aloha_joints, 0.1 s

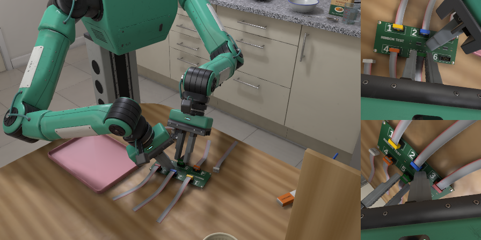R joints 31 43 -22 100 -109 87 50, 608 -293 870, 21 46 -86, -33 -80 -50, 0. L joints 56 -11 -59 69 -133 76 -7, 616 -252 883, 18 -48 -86, -94 -35 -1, 16. Torso joints 617. Camera 1171 -744 1502, -62 55 -56, 67 74 -2
[0.986, -0.184, -1.031, 1.202, -2.318, 1.325, -0.121, 0.14, 0.536, 0.757, -0.392, 1.740, -1.897, 1.510, 0.879, 0.00, 0.617]

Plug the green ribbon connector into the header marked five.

[0.980, -0.190, -1.039, 1.176, -2.319, 1.314, -0.130, 0.00, 0.531, 0.750, -0.406, 1.723, -1.907, 1.509, 0.874, 0.00, 0.616]
